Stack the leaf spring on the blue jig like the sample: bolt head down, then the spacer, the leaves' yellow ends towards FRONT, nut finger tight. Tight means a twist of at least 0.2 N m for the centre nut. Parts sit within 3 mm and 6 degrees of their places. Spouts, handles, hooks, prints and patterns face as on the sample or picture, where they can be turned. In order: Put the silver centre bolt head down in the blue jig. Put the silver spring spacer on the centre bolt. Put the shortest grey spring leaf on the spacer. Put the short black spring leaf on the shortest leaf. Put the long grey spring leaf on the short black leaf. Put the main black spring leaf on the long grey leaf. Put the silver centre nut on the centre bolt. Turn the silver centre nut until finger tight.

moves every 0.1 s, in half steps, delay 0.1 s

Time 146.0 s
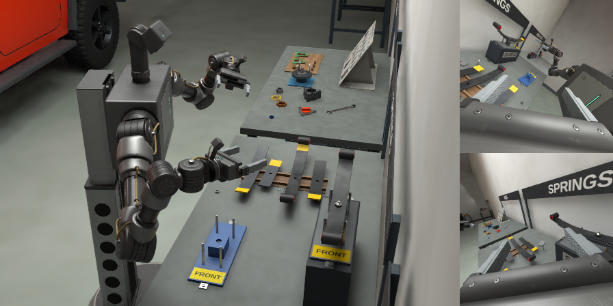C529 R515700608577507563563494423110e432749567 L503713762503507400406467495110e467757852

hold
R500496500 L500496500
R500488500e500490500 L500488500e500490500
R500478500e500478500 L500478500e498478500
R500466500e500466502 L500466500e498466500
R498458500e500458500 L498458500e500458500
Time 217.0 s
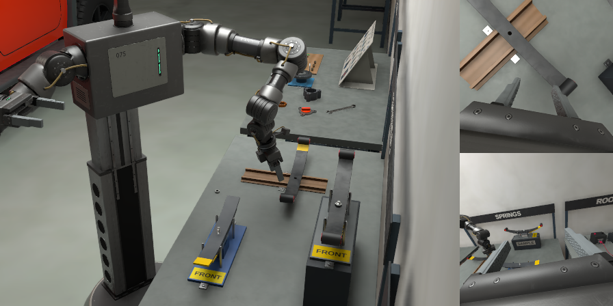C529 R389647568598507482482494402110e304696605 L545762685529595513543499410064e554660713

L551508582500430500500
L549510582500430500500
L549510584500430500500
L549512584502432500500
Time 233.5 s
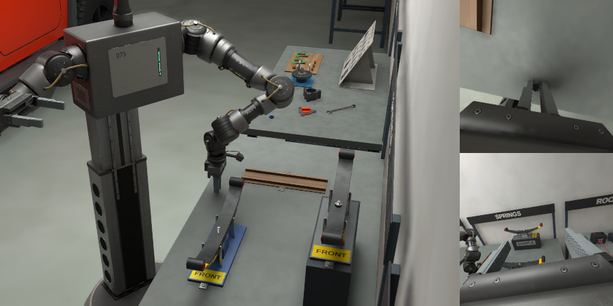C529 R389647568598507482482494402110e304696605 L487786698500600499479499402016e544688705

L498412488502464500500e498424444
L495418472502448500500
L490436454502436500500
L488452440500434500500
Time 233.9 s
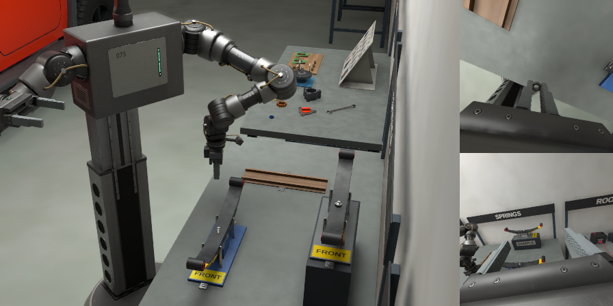C529 R389647568598507482482494402110e304696605 L487769694500600499507499400016e543674695

L487468430500432500500
L487478426500432500500
L487486424500432500500
L485488423500434500500
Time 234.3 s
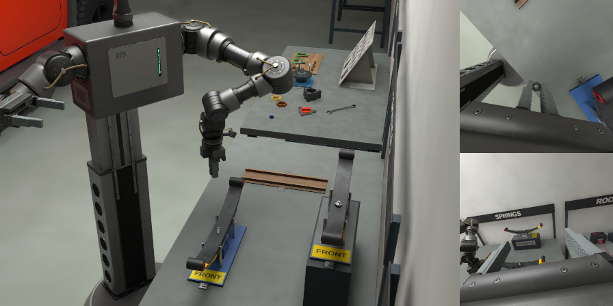C529 R389647568598507482482494402110e304696605 L484763681500600500551500414016e538667686

L487490420498434500500e473480465
L491490422498434500500
L493490422498432500500
L495490424500434500500
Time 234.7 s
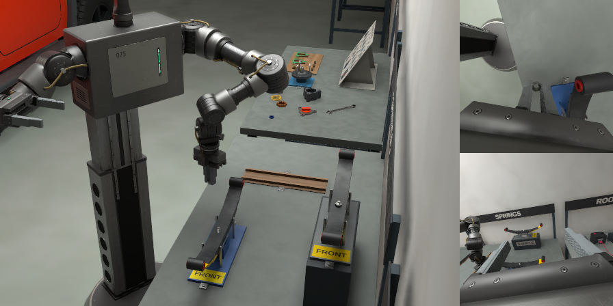C529 R389647568598507482482494402110e304696605 L481761665500600500584499446016e532664680

L499488422500434500500
L503488422498434500500
L505490420498432500500
L507490422498434500500e477494479
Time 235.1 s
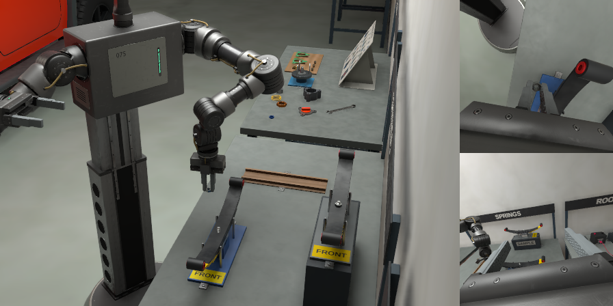C529 R389647568598507482482494402110e304696605 L481759649500600500599500490016e528663675

L511490424500434500500
L515488423500434500500
L517490425500434500500
L519490423498434500500
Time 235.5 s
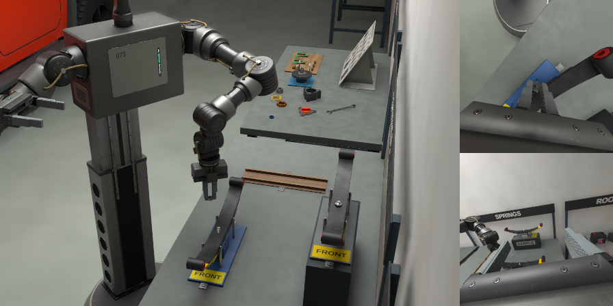C529 R389647568598507482482494402110e304696605 L483757633500600501593500536016e522663671

L519492421498434500500e465514475
L521492417498434500500e459548480
L519502421498442500500e451552476
L519516429500458500500e441526468
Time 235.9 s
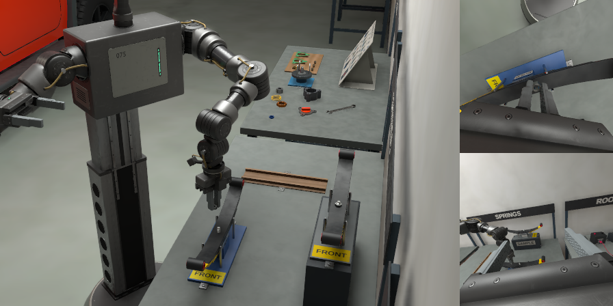C529 R389647568598507482482494402110e304696605 L487755617499600500567501574016e514670666

L516528445500476498500
L509534470
L502532492498498498500
hold
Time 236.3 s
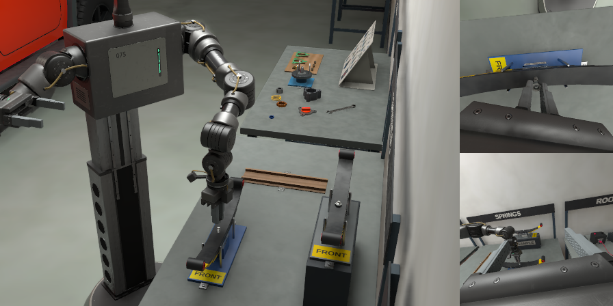C529 R389648567598507482482494402110e304696605 L489761608500600500555500584016e506673662

L502504502
hold
L500500500
hold
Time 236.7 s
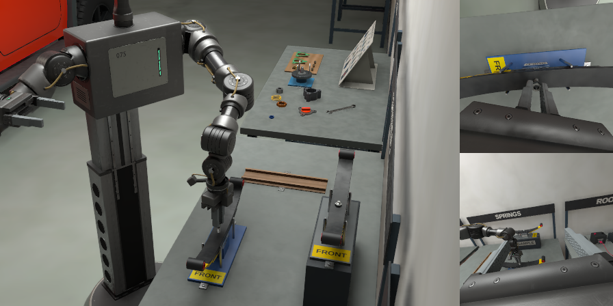C529 R389647568598507482482494402110e304696605 L490762608500600500555500584016e506673662

L500506500
L502510502
L502512502
L502510500
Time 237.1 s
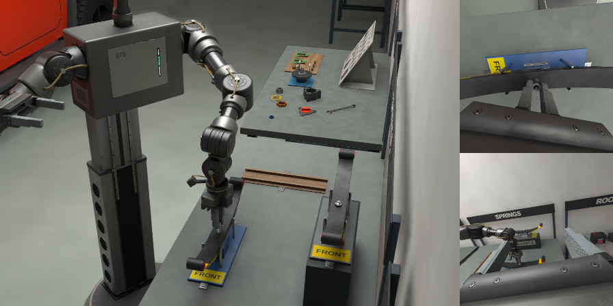C529 R389647568598507482482494402110e304696605 L490763608500600500555500583016e505674662

L500510500
L498510500
hold
hold
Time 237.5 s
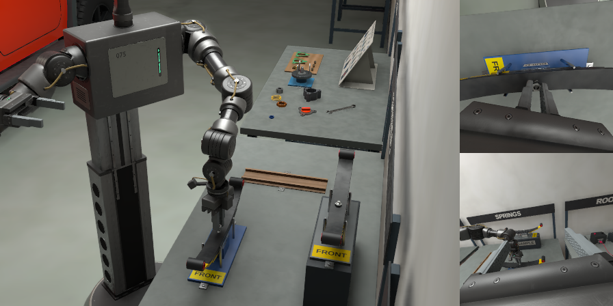C529 R389648568598507482482494402110e304696605 L490765608500600500555500584016e505675662

hold
L500504502
L500510502
L500512500
L500510500500508500500
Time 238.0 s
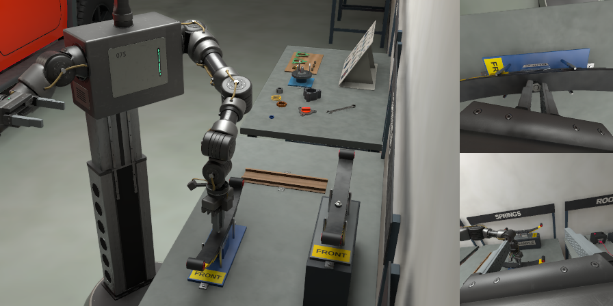C529 R389647568598507482482494402110e304696605 L490767608500600500555500583016e504676662

L500510500500546500500
L500510500500590500500
L500510500500614500500e498478492
L500510500500622500500
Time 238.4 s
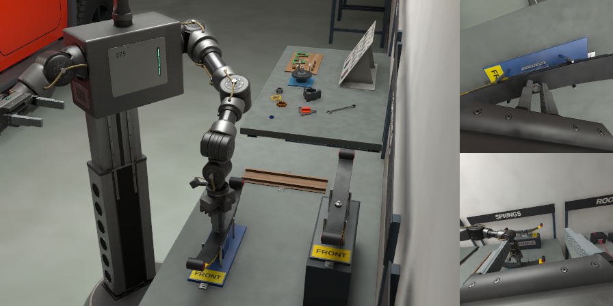C529 R389647568598507482482494402110e304696605 L490767608500600500583500556016e504673662

L500510500500624500500
L500510500500622500500
L498510500500622500500
L498510500500622500500
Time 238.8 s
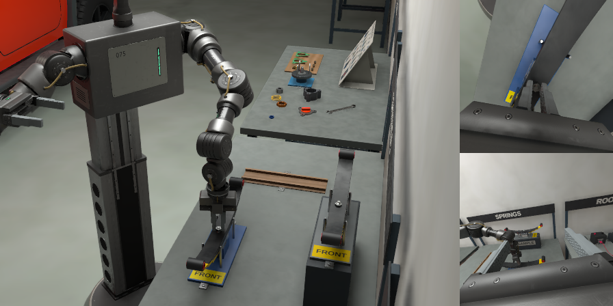C529 R389647568598507482482494402110e304697605 L490767608500600500597500476016e503668660

L498508500502624500500e492490496
L498508500502622500500e492494496
L498508500500622500500e498502496
L498508500500624500500e498502498
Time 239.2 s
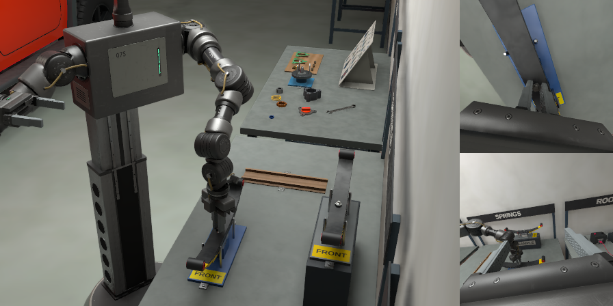C529 R389647568598507482482494402110e304696605 L490767608500600500547500412016e503666660

L498508500500622500500e498504498
L498508500500620500500e500510500
L498508502502622500500e498512500
L498508502502622500500e496506498
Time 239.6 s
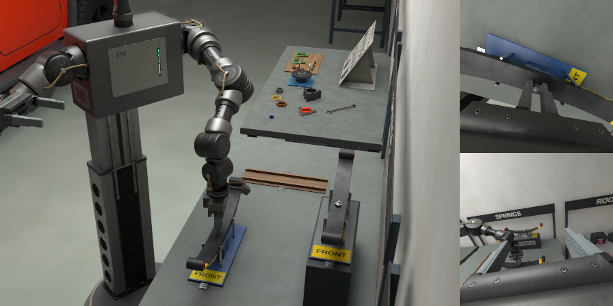C529 R389647568598507482482494402110e304696605 L490767608500600499466500406016e503666660

L498508502500622500500e500504498
L498508502500622500500e500502500
L498508502500622500500e500504500
L498508502502624500500e496504502
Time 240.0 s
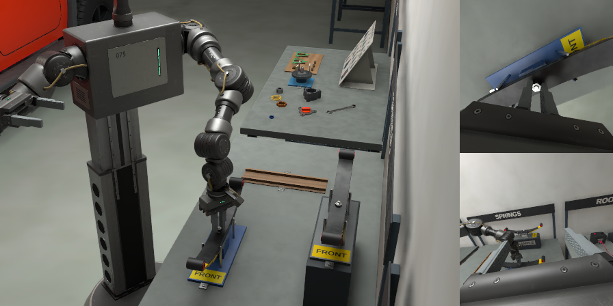C529 R389647568598507482482494402110e304696605 L490767608500600499407500463016e503666660

L498508502502622500500e496508500
L498508502502622500500e496504502
L500508502500622500500e500504498
L500508502500624500500e500506498
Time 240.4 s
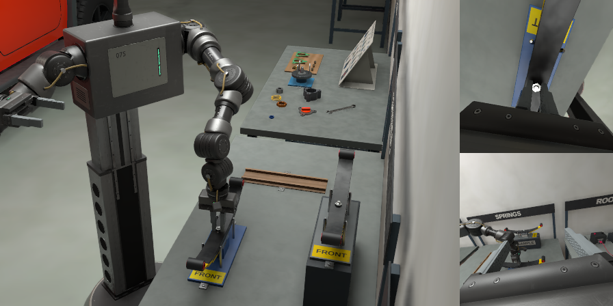C529 R389647568598507482482494402110e304696605 L490767608500600500410501543016e502666659

L500508502500624500500e500504498
L500508502502622500500e498506502
L500508502502622500500e496500500
L500508502500622500500e496488496
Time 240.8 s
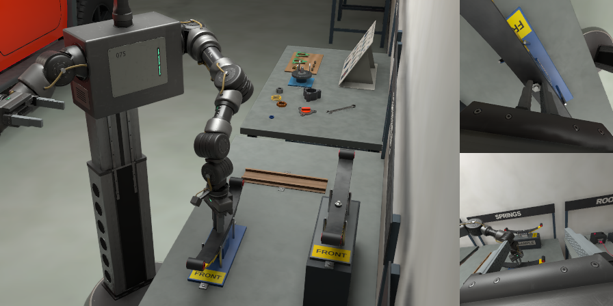C529 R389647568598507482482494402110e304697605 L490767608500600500472500596016e502665659

L500506502500622500500e492480492
L500506500500614500500
L500506500502574500500
L500506500500532500500
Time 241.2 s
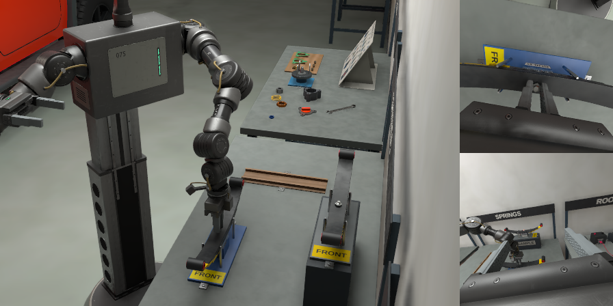C529 R389647568598507482482494402110e304696605 L490767608500600500549500587016e501661658

L500506500500508500500
hold
hold
L500506500500500500512
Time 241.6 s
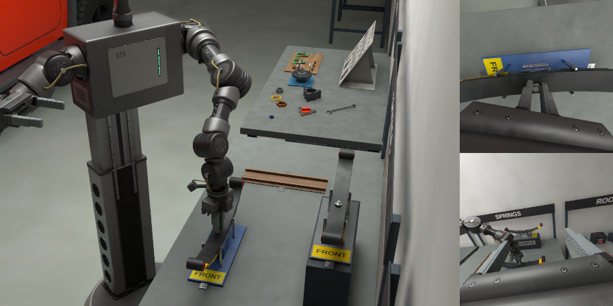C529 R389647568598507482482494402110e304696605 L490767608500600500555500584016e500661658

hold
hold
hold
L500500500500476500500
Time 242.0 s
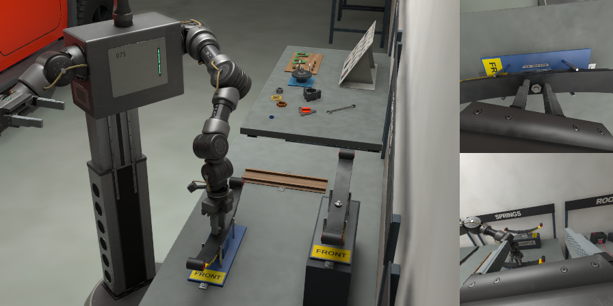C529 R389648568598507482482494402110e304696605 L490768608500600500555500584028e500661658

L500500502500430500500
L500500502498394500500
L502500500498382500500
L500500500500380500500
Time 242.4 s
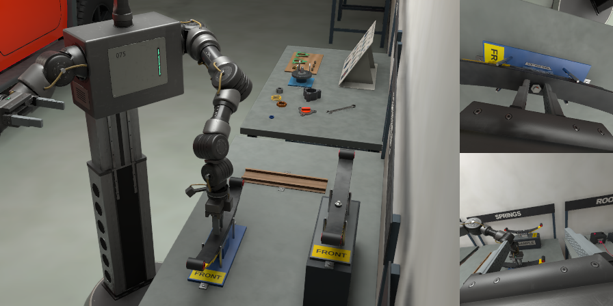C529 R389647568598507482482494402110e304696605 L489768608500600500507500600028e502666660

L502500500500380500500
L498500500500380500500
L500500502500380500500
L500500500500380500500
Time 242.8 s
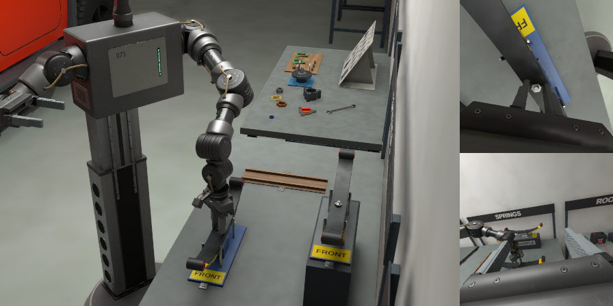C529 R389647568598507482482494402110e304696605 L490768608500600500431500572028e503671661

L502500500500380500500
L500500500500380500500
L500500502500382500500
L498500500500382500500
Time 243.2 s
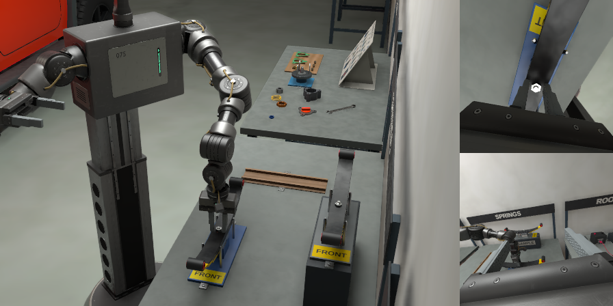C529 R389647568598507482482494402110e304696605 L490768608500600500400500496028e504676662

L500500500500380500500
L500500500500378500500
L500500502500380498500e500512506
L500502500500380500500e500502500
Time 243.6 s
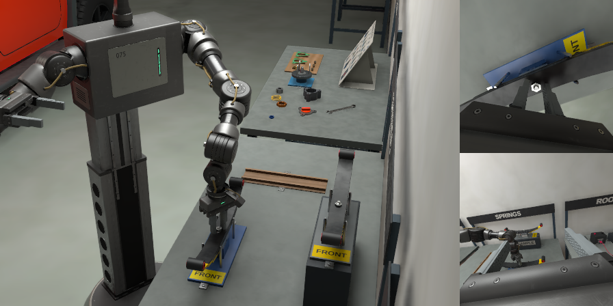C529 R389647568598507482482494402110e304696605 L490768608500600500436500423028e503680663

L500500500500380500500e500496500
L500500500500378500500
L500500500500380500500e500500500
L500500502500380500500e500500498
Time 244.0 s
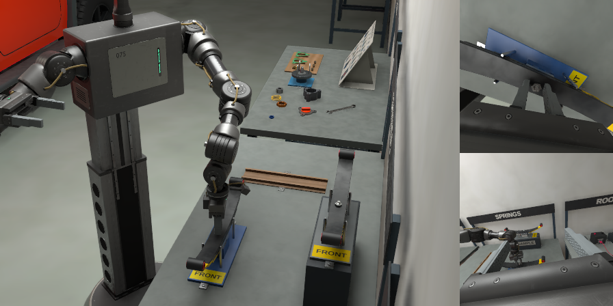C529 R389647568598507482482494402110e304697605 L490768608500600500514500401028e503681663

L502498500500380500500e502496500
L500500502500378500500e500498500
L500500502500378500500
L500498500500380500500e500500500
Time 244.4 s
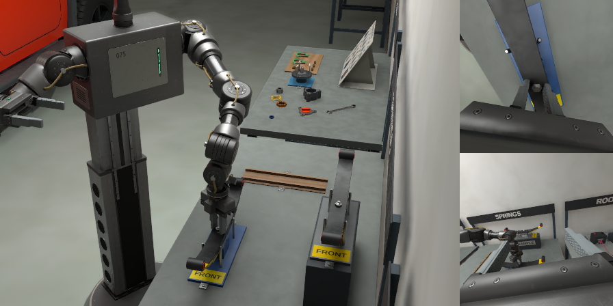C529 R389647568598507482482494402110e304696605 L490768608500600500583500444028e503680663

L500500502500380500500e500498498
L500500500500380500500e500494498
L500500500500380500500
L500500500500380500500e498504502
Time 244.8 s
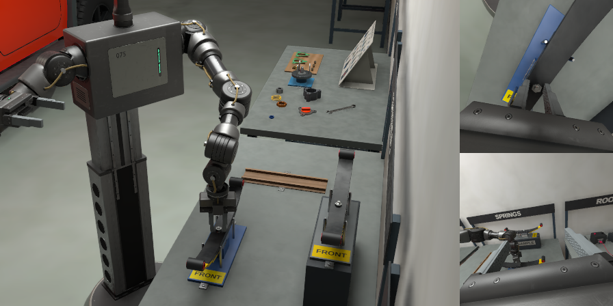C529 R389647568598507482482494402110e304696605 L490768608500600500597500524028e503680663

L500500502500380500500
L500500500500406500500
L500500500500450500500
L500500500
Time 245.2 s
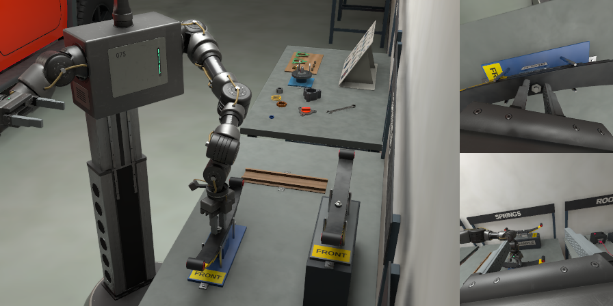C529 R389647568598507482482494402110e304696605 L490768608500600500557500582028e502682663

hold
hold
L500500502500500500483
hold
hold
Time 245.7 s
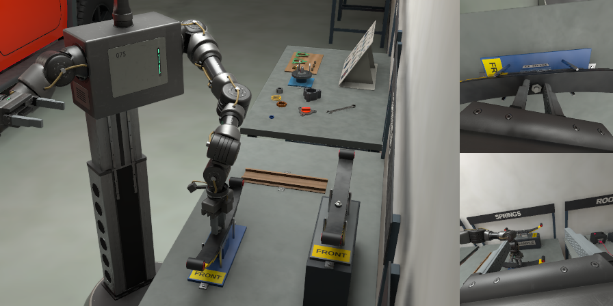C529 R389647568598507482482494402110e304696605 L490768608500600500555500584028e503682664

hold
hold
hold
L500500500500526500500
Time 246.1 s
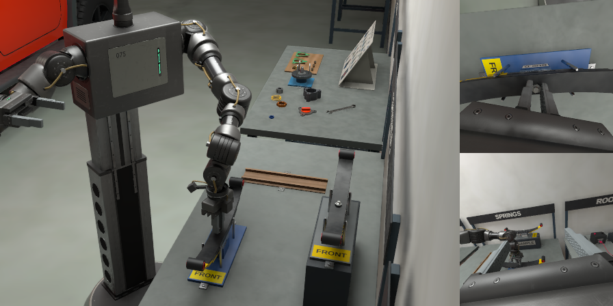C529 R389647568598507482482494402110e304696605 L490768608500600500555500584016e503682664

L500500500500570500500e506482500
L500500500500604500500
L500500500500618500500
L500500498500620500500
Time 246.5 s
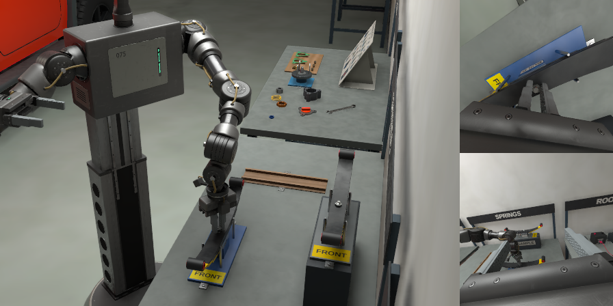C529 R389647568598507482482494402110e304697605 L490768608501600500593499537016e503679663

L500500498500620502500
L498500498500622502500
L498500498500620500500e500470494
L498498498500620500500
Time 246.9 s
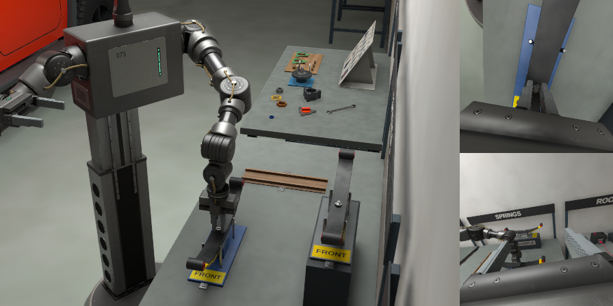C529 R389647568598507482482494402110e304697605 L490768608500600500590500456016e503674662

L498498500500620500500
L498498500500620500500
L498498500500622500500
L496498500500620500500
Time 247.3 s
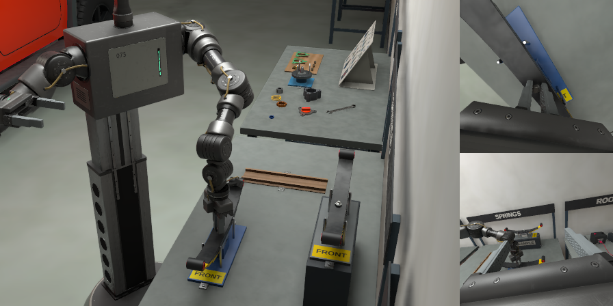C529 R389648568598507482482494402110e304696605 L490768608500600500526500404016e503669660

L496498500500620500500
L496498500500620500500e498492498
L496498502500622500500e502500500
L496498502500620500500e502500500
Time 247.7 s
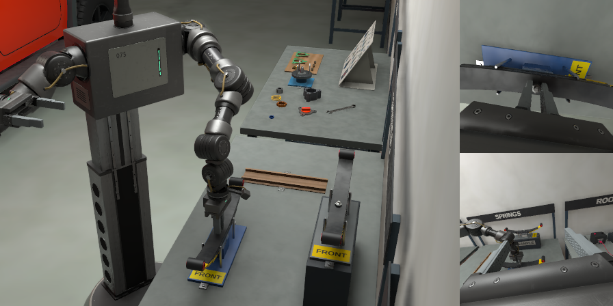C529 R389648568598507482482494402110e304696605 L490768608501600500446500416016e502666660

L498498502500620500500e502502500
L498498502502622500500e498504502
L498498502502620500500
L498498502500620500500e500496498
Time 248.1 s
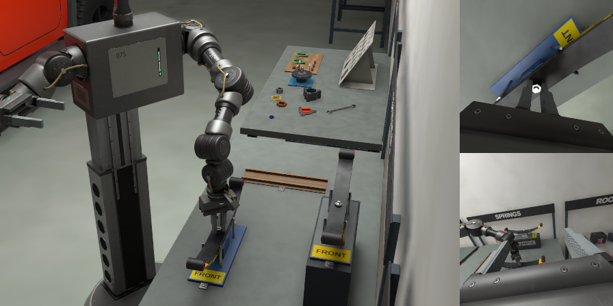C529 R389648568598507482482494402110e304697605 L490768608500600500401500484016e502666659

L498498504500620500500e504504500
L498498504500620500500e506506502
L500498502502620500500e498500502
L500498502502620500500e498498502
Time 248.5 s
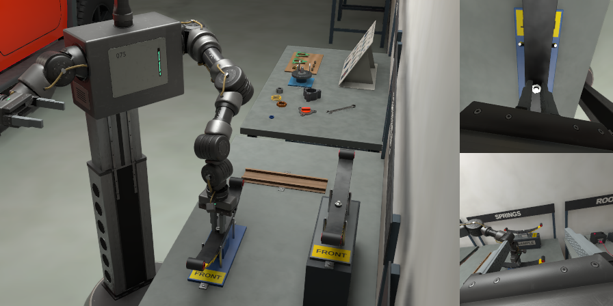C529 R389648568598507482482494402110e304697605 L490768608500600500422501562016e502666660

L500498502500620500500e500496498
L500498502500620500500e502496502
L500498502500620500500
L502498502500620500500e496484494
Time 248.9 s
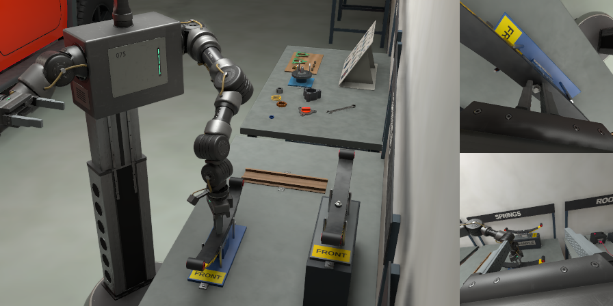C529 R389648568598507482482494402110e304696605 L490768608500600500494500600016e502665659

L502496500500620500500
L502496500500594500500
L502496500500552500500
hold
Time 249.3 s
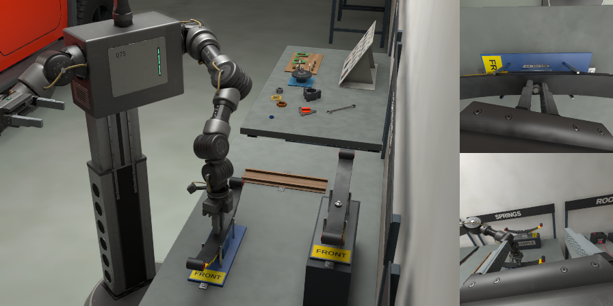C529 R389648568598507482482494402110e304696605 L490768608500600500555500584016e501662658

hold
hold
L500496500500500500511
hold
hold
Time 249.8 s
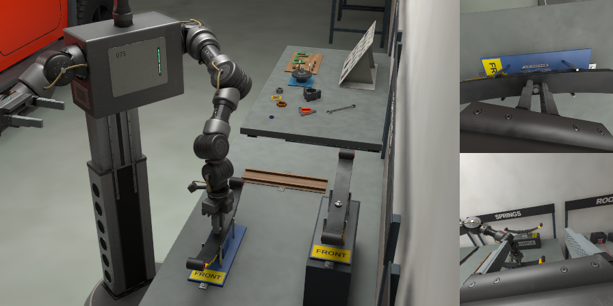C529 R389647568598507482482494402110e304696605 L490768608500600500555500583027e500661658

hold
L500502500500474500500
L500502500500430500500
L500500500500396500500
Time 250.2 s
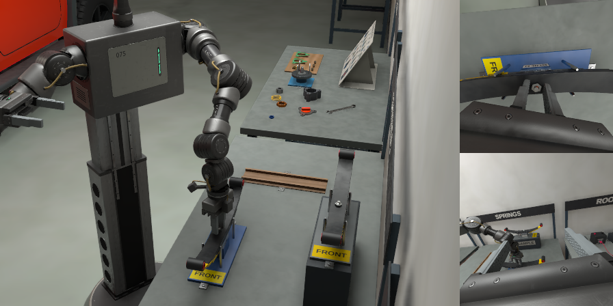C529 R389647568598507482482494402110e304696605 L490768608500600500545500589027e501663659

L500500502500380500500
L500500502500380500500
L502500502500380500500
L500500500500380500500
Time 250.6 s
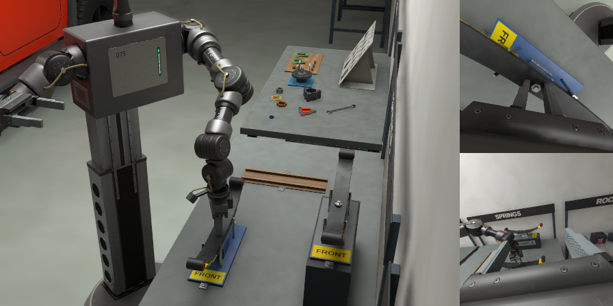C529 R389647568598507482482494402110e304696605 L490768608500600500466500594027e503669660

L500500500500378500500
L500500500500380500500
L500500502500382500500
L500500500500380500500
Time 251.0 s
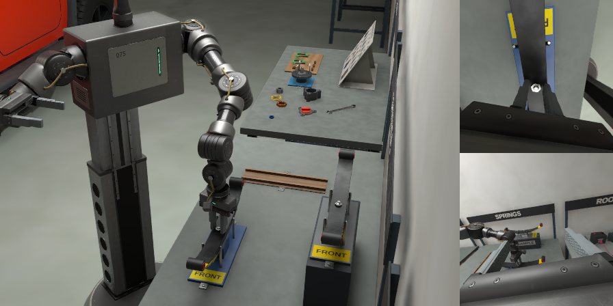C529 R389648568598507482482494402110e304696605 L490768608500600500408500538027e504674662

L500500500500378500500
L500500500500380500500
L500500500500378500500
L500500500500380500500
